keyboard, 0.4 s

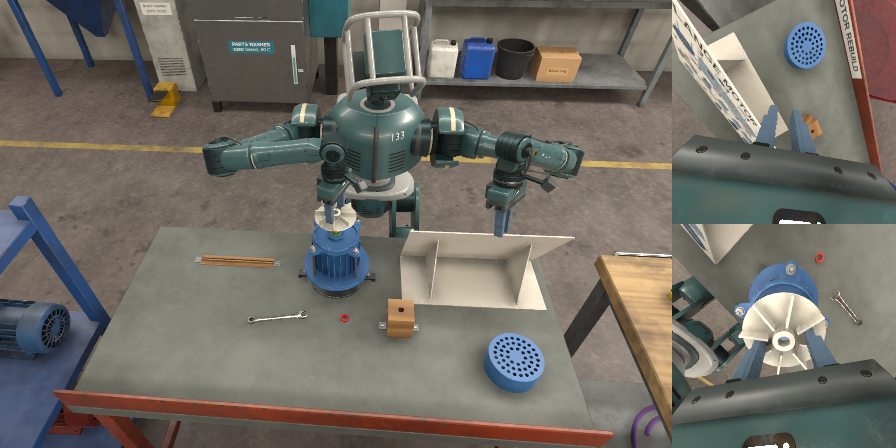R -14 800 876, 0 100 0, -46 0 -89, 54. L 392 752 754, 4 96 -27, -69 -17 -71, 19. Base. Camera 1839, -1 69 72, 100 1 0

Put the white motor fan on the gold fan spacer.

R> d2 f7 x3
